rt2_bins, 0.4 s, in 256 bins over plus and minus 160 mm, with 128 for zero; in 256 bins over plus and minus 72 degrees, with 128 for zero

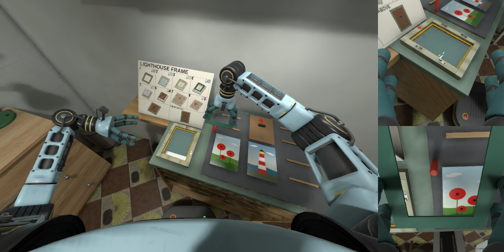R 518 -154 141, -6 0 -100, -33 -94 2, 112, tips 19 -72 128, 19 71 128, -19 71 128, -19 -72 127. L 444 237 152, 12 -89 -43, -97 -20 16, 112, tips 19 66 131, 19 -66 131, -19 -66 131, -19 66 131. Base. Camera 128 0 602, 60 -1 -80, -1 -100 0

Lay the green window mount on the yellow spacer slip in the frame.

0 96 195 119 128 133 127 0 128 128 128 128 128 128 128 128 128 128 128 128 128 128 128 128 128 128 0 128 128 128 128 128 128 128 128 128 128 128 128 128 128 128
